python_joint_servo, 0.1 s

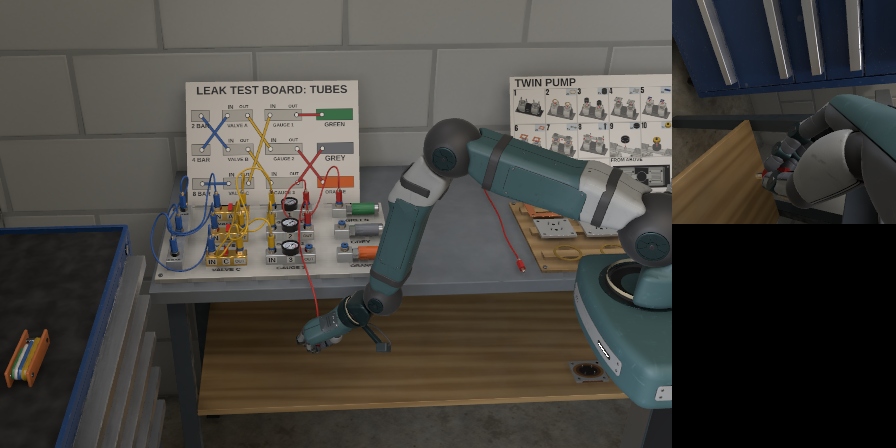R joints 30 72 95 -34 -50, 567 -310 686, 4 -55 -83, 99 13 -4, 2, tips 16 39 124, 23 53 124, 6 60 125. Torso joints 661. Base. Camera 627 1034 1797, -6 -85 -52, -100 7 0
arm.servo_j([0.522, 1.265, 1.656, -0.586, -0.868])
arm.gripper.move(0.002)
arm.move_thumb(0.016, 0.039, 0.124)
arm.move_index(0.023, 0.053, 0.124)
arm.move_middle(0.006, 0.060, 0.125)
torso.move(0.661)
base.move(0.000, 0.000, 0.000)

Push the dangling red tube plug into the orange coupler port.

arm.servo_j([0.514, 1.117, 1.776, -0.553, -0.856])
arm.gripper.move(0.000)
arm.move_thumb(0.014, 0.049, 0.120)
arm.move_index(0.023, 0.050, 0.123)
arm.move_middle(0.005, 0.053, 0.122)
